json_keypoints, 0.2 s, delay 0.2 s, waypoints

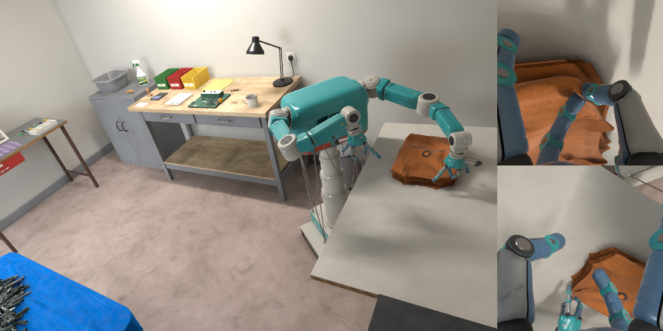R 429 -31 1030, 8 12 -99, -43 90 7, 44, tips 0 -29 124, 95 0 110, 0 29 123, -96 0 109. L 588 324 859, -14 1 -99, 98 -14 -14, 0, tips 0 8 121, 76 0 121, 0 -2 117, -83 0 119. Base. Camera 1677 -711 2000, -83 11 -54, 28 93 -23
{"right": {"points": [419.3, -45.2, 1149.2, 442.3, -59.9, 1028.0, 414.9, -2.0, 1032.8], "thumb": [0.0, -28.9, 123.5], "index": [94.7, 0.0, 109.9], "middle": [0.0, 28.6, 123.3], "ring": [-95.8, 0.0, 108.6]}, "left": {"points": [605.6, 323.6, 977.4, 598.2, 322.8, 857.2, 578.6, 325.7, 860.1], "thumb": [0.0, 8.4, 121.0], "index": [75.7, 0.0, 121.5], "middle": [0.0, -1.5, 117.4], "ring": [-83.2, 0.0, 118.7]}, "base": [0.0, 0.0, 0.000]}

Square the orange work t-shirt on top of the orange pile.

{"right": {"points": [420.0, -45.8, 1148.8, 443.2, -60.2, 1027.6, 415.2, -2.5, 1032.4], "thumb": [0.0, -28.7, 123.5], "index": [97.2, 0.0, 107.5], "middle": [0.0, 28.5, 123.4], "ring": [-95.3, 0.0, 108.9]}, "left": {"points": [606.1, 324.3, 977.1, 617.8, 320.1, 854.0, 558.6, 328.9, 862.9], "thumb": [0.0, 27.8, 123.3], "index": [94.7, 0.0, 109.9], "middle": [0.0, -28.7, 123.8], "ring": [-92.2, 0.0, 111.7]}, "base": [-0.2, -0.1, 0.001]}
